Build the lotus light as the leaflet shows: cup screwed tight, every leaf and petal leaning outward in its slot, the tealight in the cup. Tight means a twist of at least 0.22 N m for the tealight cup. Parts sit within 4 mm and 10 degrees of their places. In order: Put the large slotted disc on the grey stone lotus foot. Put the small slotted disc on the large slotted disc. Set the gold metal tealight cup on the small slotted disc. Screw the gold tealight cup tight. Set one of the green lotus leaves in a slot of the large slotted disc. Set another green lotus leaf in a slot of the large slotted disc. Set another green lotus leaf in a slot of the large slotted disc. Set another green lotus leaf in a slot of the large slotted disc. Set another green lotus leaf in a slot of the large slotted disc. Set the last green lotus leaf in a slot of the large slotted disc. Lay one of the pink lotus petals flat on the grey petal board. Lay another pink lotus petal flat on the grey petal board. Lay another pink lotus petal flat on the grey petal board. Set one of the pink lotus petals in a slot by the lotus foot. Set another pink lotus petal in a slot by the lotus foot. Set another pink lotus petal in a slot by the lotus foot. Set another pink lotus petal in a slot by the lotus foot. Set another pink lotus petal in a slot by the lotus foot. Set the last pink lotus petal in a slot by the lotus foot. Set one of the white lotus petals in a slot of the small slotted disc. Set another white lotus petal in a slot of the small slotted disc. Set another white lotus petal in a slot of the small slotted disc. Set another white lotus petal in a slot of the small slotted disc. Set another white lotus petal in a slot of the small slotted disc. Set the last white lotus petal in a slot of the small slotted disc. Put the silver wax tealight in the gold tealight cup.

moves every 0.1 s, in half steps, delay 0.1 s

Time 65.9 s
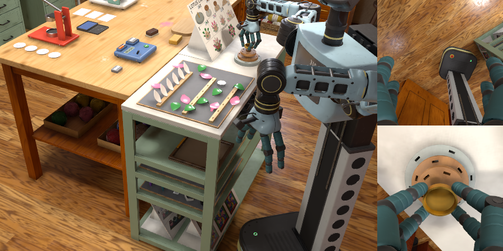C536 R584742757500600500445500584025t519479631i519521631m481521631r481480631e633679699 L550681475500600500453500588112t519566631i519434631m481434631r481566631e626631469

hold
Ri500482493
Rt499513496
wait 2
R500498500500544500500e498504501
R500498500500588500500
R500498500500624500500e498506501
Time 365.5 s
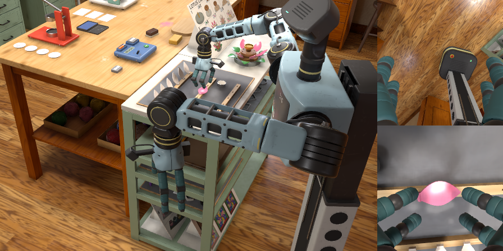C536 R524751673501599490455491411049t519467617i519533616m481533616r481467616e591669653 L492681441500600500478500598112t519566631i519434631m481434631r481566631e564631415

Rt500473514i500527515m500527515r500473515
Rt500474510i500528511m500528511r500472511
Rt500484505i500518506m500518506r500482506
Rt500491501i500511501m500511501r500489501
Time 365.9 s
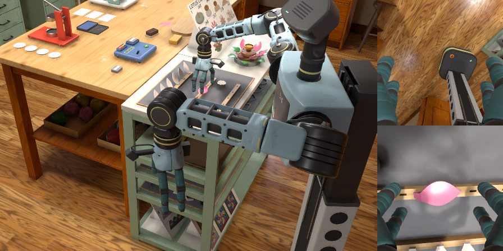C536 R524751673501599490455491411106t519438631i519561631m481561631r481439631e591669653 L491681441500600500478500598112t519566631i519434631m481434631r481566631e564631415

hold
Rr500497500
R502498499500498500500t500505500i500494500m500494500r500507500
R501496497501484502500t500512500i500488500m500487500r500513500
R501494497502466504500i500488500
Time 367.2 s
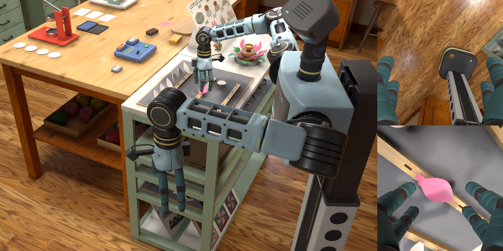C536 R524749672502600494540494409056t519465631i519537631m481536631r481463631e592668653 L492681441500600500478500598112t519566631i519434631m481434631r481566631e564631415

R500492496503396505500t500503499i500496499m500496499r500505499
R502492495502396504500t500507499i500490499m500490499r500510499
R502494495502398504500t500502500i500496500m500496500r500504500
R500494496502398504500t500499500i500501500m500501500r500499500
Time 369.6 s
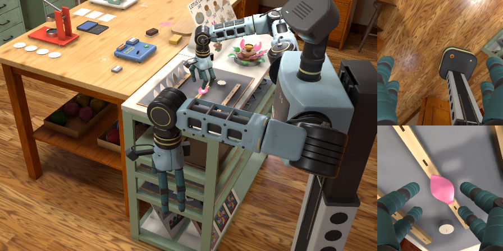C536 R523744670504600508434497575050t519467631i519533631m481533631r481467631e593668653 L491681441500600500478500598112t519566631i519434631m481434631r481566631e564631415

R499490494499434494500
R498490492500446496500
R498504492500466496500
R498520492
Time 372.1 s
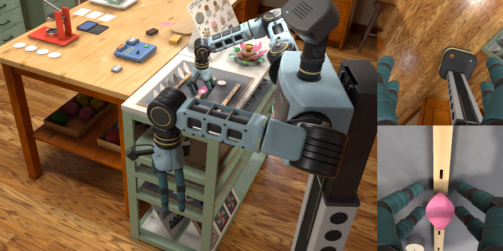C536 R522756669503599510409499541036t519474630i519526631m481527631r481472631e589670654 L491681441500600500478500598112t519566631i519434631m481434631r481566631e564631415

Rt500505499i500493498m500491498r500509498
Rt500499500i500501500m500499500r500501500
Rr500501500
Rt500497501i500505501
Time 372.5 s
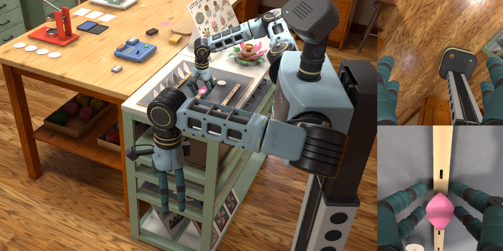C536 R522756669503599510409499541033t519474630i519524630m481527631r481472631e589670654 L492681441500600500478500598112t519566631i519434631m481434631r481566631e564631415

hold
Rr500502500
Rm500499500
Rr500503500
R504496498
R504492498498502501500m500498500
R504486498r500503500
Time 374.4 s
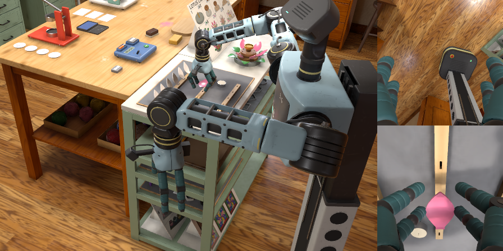C536 R522747669503600509410499543037t519473631i519527631m481527631r481473631e593668653 L491681441500600500478500598112t519566631i519434631m481434631r481566631e564631415

R519458549502530519500e548492493
R526460563500546529500m500496499e555484489
R530464572499560540500e566480484
R530464577497568546500r500504499e568480481
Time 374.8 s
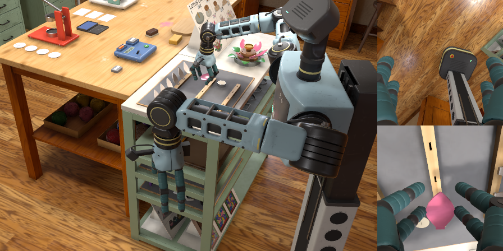C536 R525741678492599510422487561037t519473631i519527631m481527631r481473631e601665652 L492681441500600500478500598112t519566631i519434631m481434631r481566631e564631415

R529466575493574550500e569486478
R529466575489576552500e567496477
R530468572483576552500
R529468570481574553500
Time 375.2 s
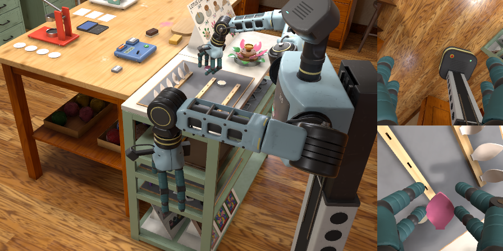C536 R529736690469594513459474587037t519473631i519527631m481527631r481473631e611664648 L492681441500600500478500598112t519566631i519434631m481434631r481566631e563631415

R529468570477570553500
R528470568476566551500r500505499
R527470567474558548500
R526472563474550543500
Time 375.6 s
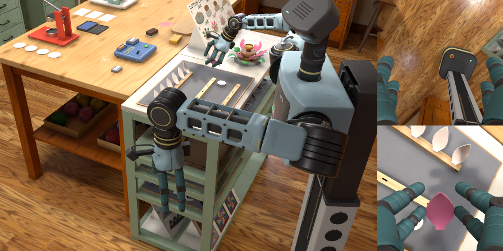C536 R533731701449584517501481598037t519473631i519527631m481527631r481473631e619666645 L492681441500600500478500598112t519566631i519434631m481434631r481566631e563631415

R523474558477540535500m500495499
R521476552479532530500
R519480544484524523500
R515482535488518517500
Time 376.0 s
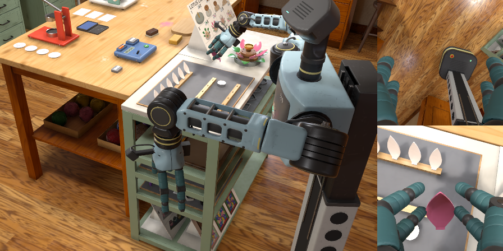C536 R536727710438576518523496597037t519473631i519527631m481527631r481473631e620670644 L492681441500600500478500598112t519566631i519434631m481434631r481566631e563631415

R510488522
R505492511498506505500e500512500 Le502500499
R504496503
hold
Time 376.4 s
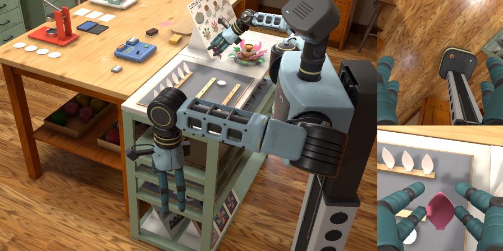C536 R537726713435574519528500596037t519473631i519527631m481527631r481473631e620672644 L492681441500600500478500598112t519566631i519434631m481434631r481566631e563631415

R504498498500500500500
hold
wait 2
B499497500
B495488500
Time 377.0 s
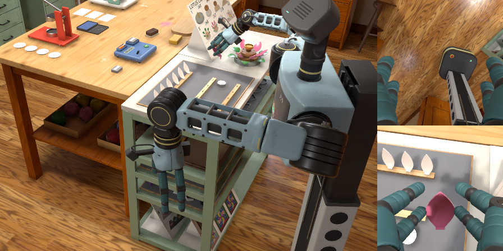C536 R537726713435574519528500596037t519473631i519527631m481527631r481473631e620673644 L492681441500600500478500598112t519566631i519434631m481434631r481566631e563631415

Rr500505500 B489476500
R505504506 B483464500
Rm500494499 B478454500
B475446501
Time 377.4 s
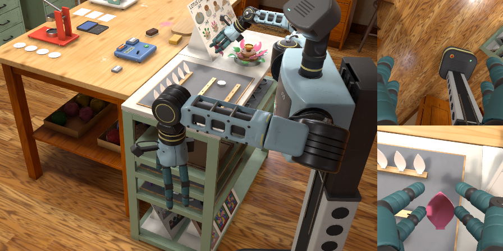C536 R542725723435574520528499596037t519473631i519527631m481527631r481473632e627673658 L497681451500600501478499598112t519566631i519434631m481434631r481566631e570631429

B473442501
Rr500506499 B473442501
B474445500
B477450500
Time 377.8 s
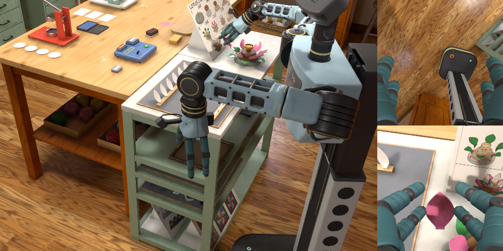C536 R554726748435574519528500596037t519473631i519527631m481527631r481473632e638673681 L509681476500600500478500597112t519566631i519434631m481434631r481566631e582631452

Rr500506498 B481459500
B486470500
B492483500
hold
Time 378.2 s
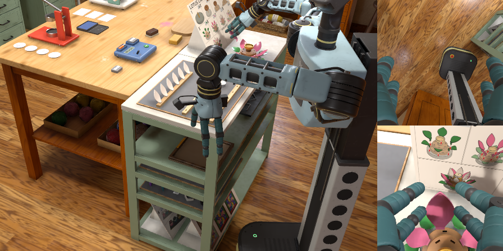C536 R562726764435574519528500596037t519473631i519527631m481527631r481473631e645672694 L517680492500600500478500597112t519566631i519434631m481434631r481566631e589631465

hold
hold
hold
hold
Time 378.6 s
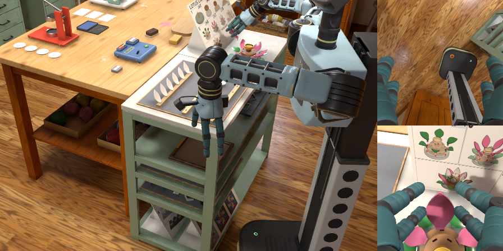C536 R561725763435574519528499596037t519473631i519527631m481527631r481473631e645673694 L516681490500600501478499597112t519566631i519434631m481434631r481566631e588631465

hold
hold
hold
hold
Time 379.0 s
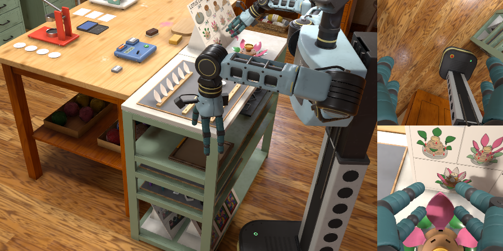C536 R562726764435574519528500596037t519473631i519527631m481527631r481473631e645673695 L517681492500600500478500597112t519566631i519434631m481434631r481566631e588631465

hold
hold
hold
R504522500
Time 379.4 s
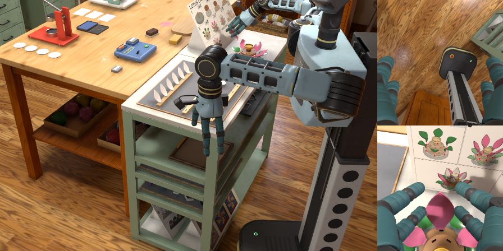C536 R562726764435574519528500596037t519473631i519527631m481527631r481473631e645673694 L517681491500600500478500597112t519566631i519434631m481434631r481566631e588631465

R507544501
R507562501
R508566503
R505560502
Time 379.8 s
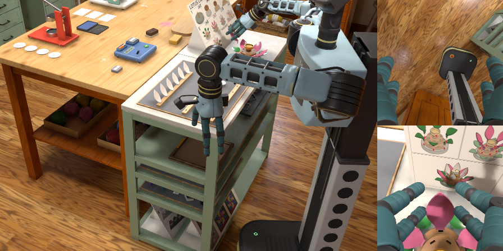C536 R562733764435574519528500596037t519473631i519527631m481527631r481473631e644675695 L517681491500600500478500597112t519566631i519434631m481434631r481566631e588631465

R504548500
R504530498r500506499
hold
hold
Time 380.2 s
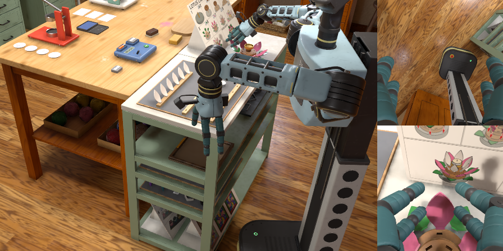C536 R563740764435574519528500596037t519473631i519527631m481527631r481473631e643678695 L517681491500600500478500597112t519566631i519434631m481434631r481566631e588631465

hold
hold
R511502495501502497500
R520506491500502496500r500507499
R520510491
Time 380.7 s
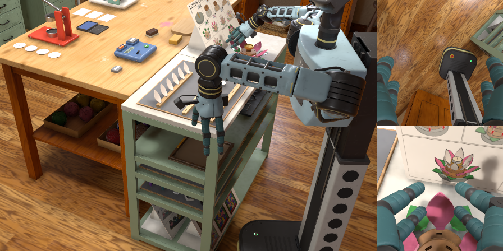C536 R563741764436574519528499596037t519473631i519527631m481527631r481473631e643677695 L517681491500600500478500597112t519566631i519434631m481434631r481566631e588631465

R513510494
R505512497
R504512498
R504510498
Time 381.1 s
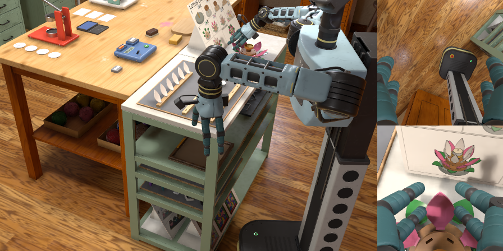C536 R565743763437575520529499596037t519473631i519527631m481527631r481473631e644677695 L517681491500600500478500597112t519566631i519434631m481434631r481566631e588631465

R504508498
R504506498
hold
hold
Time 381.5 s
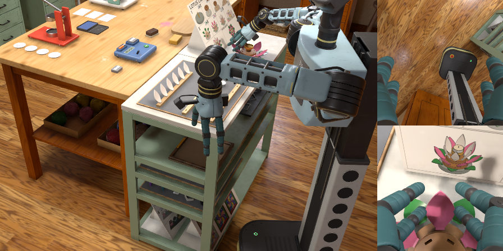C536 R565744763437575520529499596037t519473631i519527631m481527631r481473631e644678695 L517681491500600500478500597112t519566631i519434631m481434631r481566631e588631465

hold
hold
R501502497
R501506497r500506498
R502508499
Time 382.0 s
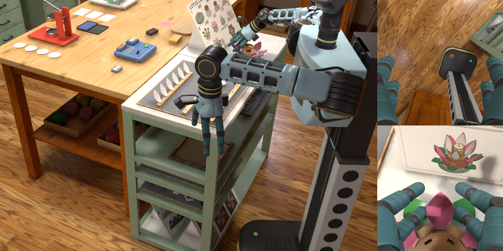C536 R565745763437575519529499596037t519473631i519527631m481527631r481473631e644678695 L517681491500600500478500597112t519566631i519434631m481434631r481566631e588631465

R502508499
R502506499
Rt500495500i500505500m500499499r500502499
Rm500500499r500501499
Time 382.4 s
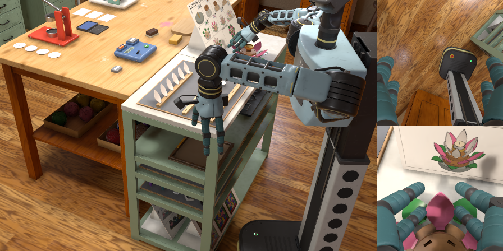C536 R565747763437575519529499596037t519473631i519527631m481527631r481473631e643679695 L517681491500600500478500597112t519566631i519434631m481434631r481566631e588631465

Rt500496500i500504500m500501499r500500499
Rm500501500
Rr500499500
Rm500501500
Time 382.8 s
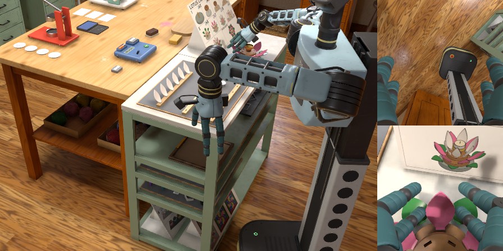C536 R565747763437575519529499596045t519469631i519531631m481529631r481472630e643679695 L517681491500600500478500597112t519566631i519434631m481434631r481566631e588631465

Rm500502500r500498501
Rr500497501
hold
hold
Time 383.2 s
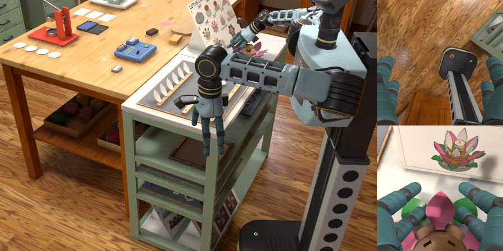C536 R565747763437575519529499596046t519469631i519531631m481530631r481470631e643679695 L517681491500600500478500597112t519566631i519434631m481434631r481566631e588631465

R501468497
R495440494t500504500i500496500m500496500r500504500
R473412475499502498500i500495500m500495500r500505500e512456497
R445404455497504495500t500504500i500496500m500497500r500504500e503444501 Le500496500
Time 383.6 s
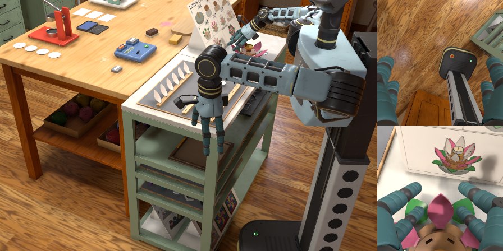C536 R564740762437575520529499596041t519471631i519529631m481528631r481471631e645675695 L517681491500600500478500597112t519566631i519434631m481434631r481566631e588631465

R413420429496506491500t500503499i500495499m500496499r500505499
R388446409493508486500t500501500i500499500m500499500r500501500
R371472398490508485500
R365488394490510483500m500501501
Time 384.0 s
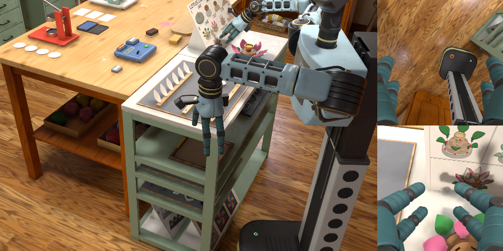C536 R548729750444580520533500594036t519473631i519526631m481526630r481474631e640665697 L517681491500600500478500597112t519566631i519434631m481434631r481566631e588630465

R367496393491512482500r500499500e409494532
R367498393491512482500
R369496394492512484500
R371496398492512484500
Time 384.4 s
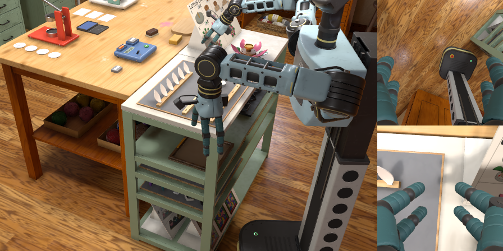C536 R527729734453587518539501592036t519473631i519526631m481527631r481473631e624665702 L517681491500600500478500597112t519566631i519434631m481434631r481566631e589631465

R382500406496512487500
R392506414497510488500
R412516427498506492500
R429528441
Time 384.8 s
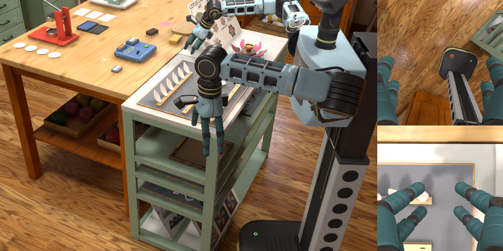C536 R508730720461590518544501590036t519473631i519526631m481527631r481473631e606672704 L516681491500600500478500597112t519566631i519434631m481434631r481566631e589631465

R455538462499502498500
R477542480
R494532492
hold
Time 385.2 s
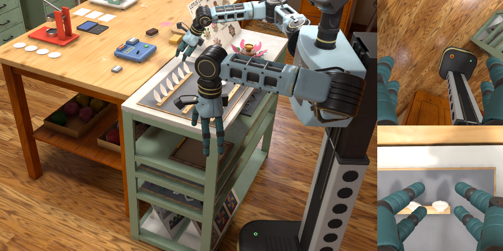C536 R502737715463591518545501589036t519473631i519526631m481527631r481473631e599676703 L517681491500600500478500597112t519566631i519434631m481434631r481566631e589631465

hold
hold
hold
R502518499502500499500t500499500i500501500r500499500
R503534501
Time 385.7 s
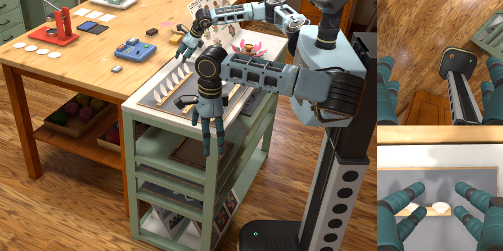C536 R502737715462591518545501589036t519473631i519526631m481527631r481473631e599676703 L517681491500600500478500597112t519566631i519434631m481434631r481566631e589631465

R502548499
R502546499503498501500
R502540499
R504532500
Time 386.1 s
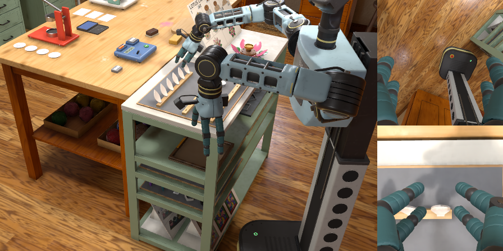C536 R502745715463591519544499590038t519472631i519527631m481527631r481473631e597678703 L516681491500600500478500597112t519566631i519434631m481434631r481566631e589631465

R504520498
hold
R502502499
Rt500505500i500496500m500495500r500505500
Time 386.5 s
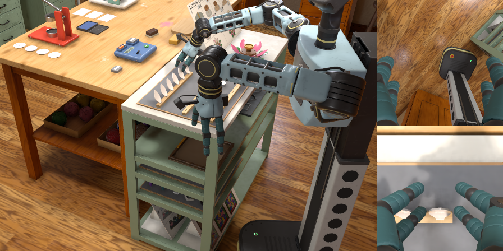C536 R502748715462591519544499590038t519472631i519527631m481527631r481473631e597678703 L517681491500600500478500597112t519566631i519434631m481434631r481566631e589631465

hold
Ri500496500
Rt500503499i500495499m500495499r500504499
Rt500505499i500491498m500490498r500509498
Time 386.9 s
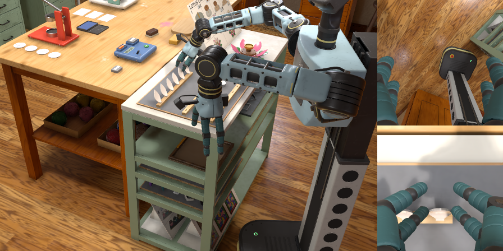C536 R502748715462591519544499590030t519477631i519523631m481523631r481476631e597678703 L517681491500600500478500597112t519566631i519434631m481434631r481566631e589631465

Rt500507498i500488497m500487496r500513497
Rt500499501i500501501m500501500r500501500
Ri500505502m500501500
hold
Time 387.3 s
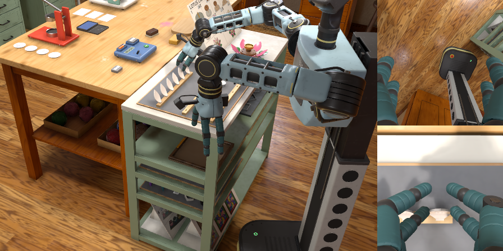C536 R502748715462591519544499590019t519481630i519516630m481523631r481477631e597678703 L517681491500600500478500597112t519566631i519434631m481434631r481566631e589631465

Rr500501500
hold
R502496499500502500500m500499500
R502492499r500502500
R502484499m500498500
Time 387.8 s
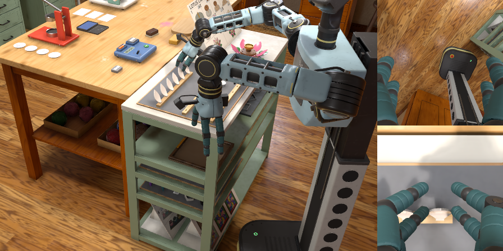C536 R502748715463591519544499590027t519478631i519522631m481523631r481477631e597678703 L517681491500600500478500597112t519566631i519434631m481434631r481566631e589631465

R504478498
R504472498r500502500
R504466498
R502464499r500503500
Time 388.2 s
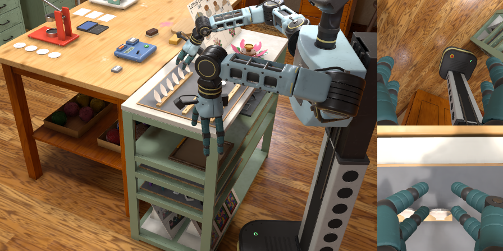C536 R502745715463591520545499589027t519478631i519522631m481523631r481477631e598677703 L517681491500600500478500597112t519566631i519434631m481434631r481566631e589631465

R502466499m500497500
R502474499m500497499
hold
Rr500503499
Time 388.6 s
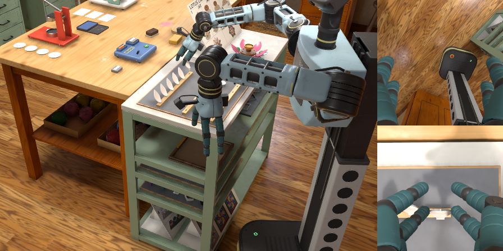C536 R502740715462591520545499589027t519478631i519522631m481523632r481477632e599676703 L517681491500600500478500597112t519566631i519434631m481434631r481566631e589631465

Rm500497499
hold
hold
R517486512500502500500r500503499
R536476529500504500500
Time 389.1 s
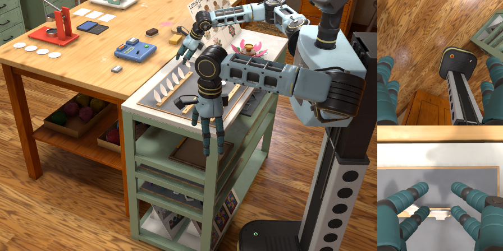C536 R502739715463591520545499589027t519478631i519522631m481523631r481477632e599676703 L517681491500600500478500597112t519566631i519434631m481434631r481566631e589631465

R567472557498508501500
R593478578498510501500
R614482594497514499500m500496499r500503499
R623484603497518499500e588460498
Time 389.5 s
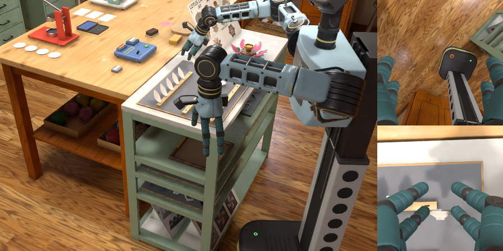C536 R513736724463591521548500588027t519478631i519522631m481523631r481477631e610670704 L517681491500600500478500597112t519566631i519434631m481434631r481566631e589631465

R627484608498522501500r500503498
R627486608498524501500
R629486607498524501500
R629484607500524500500
